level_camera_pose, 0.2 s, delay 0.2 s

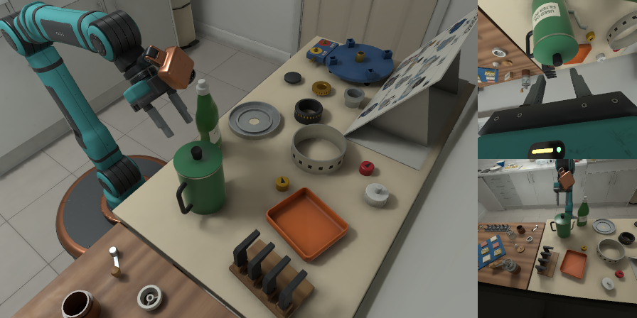R -162 520 575, 50 76 -42, 64 0 77, 48. Base. Camera 765, -3 74 67, 100 5 0
R460630394550576458564500577048 B500500500

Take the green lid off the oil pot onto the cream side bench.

R464633391
